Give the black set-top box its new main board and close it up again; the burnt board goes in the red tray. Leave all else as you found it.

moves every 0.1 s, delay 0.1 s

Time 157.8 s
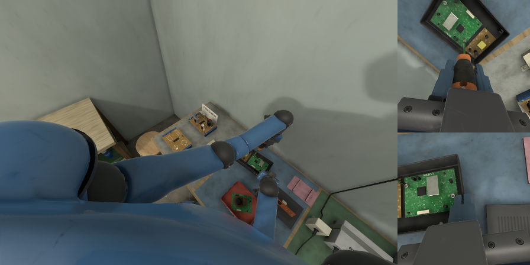C555 R602692310544574551576500435002e548647205 L590662340500600500400500509033e521605299

L499499500500445500500
L499500500499445500500
L499499499499444500500
L499499498500444500500
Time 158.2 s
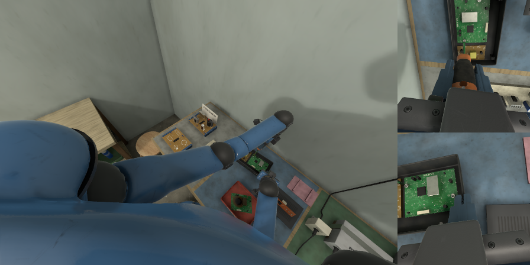C555 R602692310544574551576500435002e548647205 L589662340500600500426500432033e520606299

L499499498500444500500
L499500498500445500500
L500500499500445500500
L501500499500444500500
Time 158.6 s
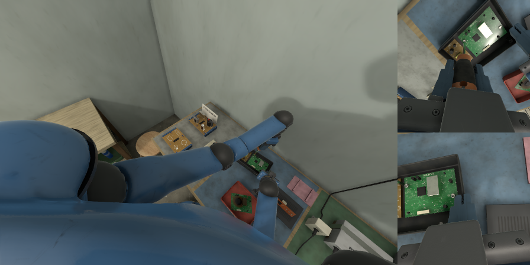C555 R602692310544574551576500435002e548647205 L589662340500600500513500401033e520607299

L501499499500444500500
L500499498500445500500
L500499498500445500500
L501500499500444500500
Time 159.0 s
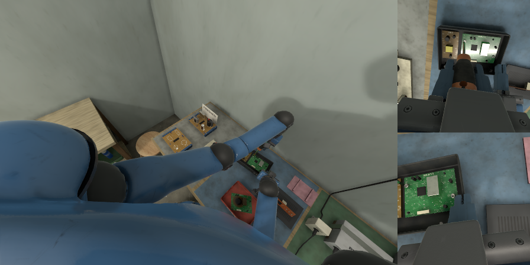C555 R602692310544574551576500435002e548647205 L589662339500600500578500437033e520607298

L502500500500444499500
L502499500500444499500
L501499500500445500500
L501499500500445500500
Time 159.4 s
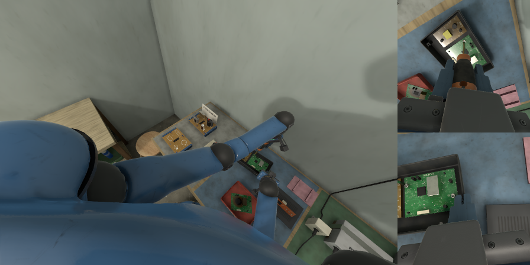C555 R602692310544574551576500435002e548647205 L590662339500600500598500518033e521606298

L501499501500444500500
L501499501500444500500
L500500501500448499500
L500500500500468499500
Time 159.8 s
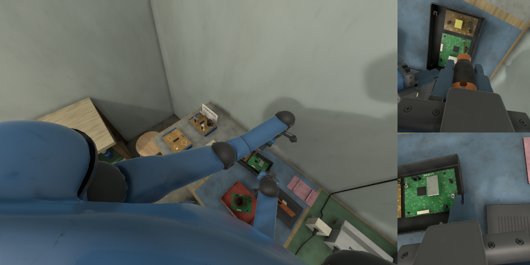C555 R602692310544574551576500435002e548647205 L590662339500600500543500590033e521605299

hold
L500499500
L500499500500500500500
L500500500
L500504500
